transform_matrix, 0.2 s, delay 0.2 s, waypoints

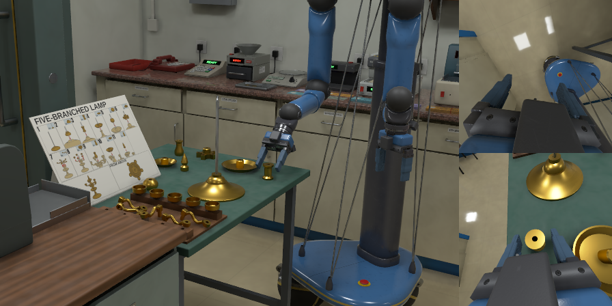R 471 41 47, 64 38 -67, 51 -86 0, 62. L 277 419 106, 0 0 -100, 0 -100 0, 94. Base. Camera 1578 1683 673, -48 -83 -28, -87 50 2
right matrix: 0.576 0.513 0.637 0.471 0.340 -0.859 0.384 0.041 0.744 -0.005 -0.668 0.047; gripper: 0.062
left matrix: 1.000 0.000 0.000 0.277 0.000 -1.000 0.000 0.419 0.000 0.000 -1.000 0.106; gripper: 0.094
base: 0.000 0.000 0.000

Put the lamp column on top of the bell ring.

right matrix: 0.582 0.514 0.630 0.471 0.349 -0.858 0.378 0.041 0.734 0.000 -0.679 0.047; gripper: 0.027
left matrix: 1.000 0.000 0.000 0.277 0.000 -1.000 0.000 0.419 0.000 0.000 -1.000 0.107
base: 0.000 0.000 -0.001
